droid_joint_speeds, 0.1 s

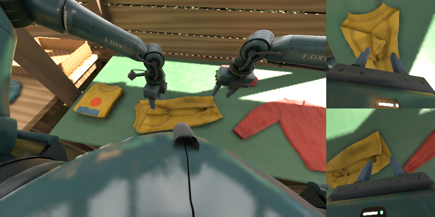R joints 105 45 -109 107 -87 76 -119, 465 -192 125, 11 0 -99, -1 -100 0, 50. L joints 115 22 -126 108 -74 60 -28, 412 91 87, 0 2 -100, 98 -20 -1, 59. Torso joints 355. Base. Head 9 54. Camera 101 11 473, 58 9 -81, 15 -99 0

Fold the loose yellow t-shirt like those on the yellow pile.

[0.00, 0.00, 0.00, 0.00, 0.00, 0.00, 0.00, 0.54, -0.03, -0.07, -0.04, 0.00, -0.01, -0.10, 0.53, 0.46, 0.000, 0.000, 0.000, 0.00, 0.00, 0.00]
